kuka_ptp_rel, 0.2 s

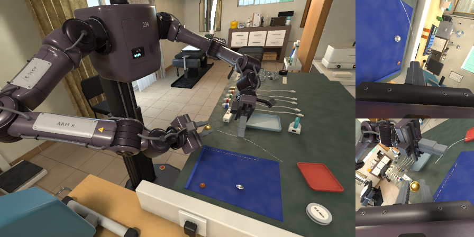R joints 20 64 -45 108 -24 27 -97, 472 -101 163, 29 92 -24, 69 -38 -61, 22. L joints 61 28 -72 79 -42 11 -32, 579 -72 150, 16 -83 -53, 24 -49 84, 0. Torso joints 838. Base. Camera 671 -536 500, -50 69 -53, 83 55 -8

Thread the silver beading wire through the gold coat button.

R: GRIP(17.9)
L: PTP_REL {A1 0.38, A2 1.32, A3 -1.46, A4 0.86, A5 1.33, A6 2.24, A7 -6.39}
